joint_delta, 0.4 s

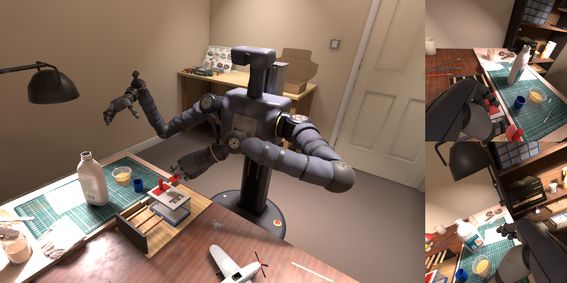R joints 27 47 32 116 74 -92 61, 488 -384 213, 40 76 -51, 89 -46 2, 96, tips 15 -12 123, 21 106 124, 4 106 125, -13 107 122, -28 104 102. L joints 89 42 -77 113 70 -48 89, 533 -18 144, -8 -74 -67, -99 11 -1, 15, tips 15 -26 125, 15 -68 126, 7 -43 74, -10 -41 65, -22 -40 58. Torso joints 458. Base. Camera 995 459 593, -72 -52 -47, -60 80 4

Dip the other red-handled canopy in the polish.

R500500500501499500501500 L480471492619295370769499t500500500i500499500m500500500r500501501l500500500
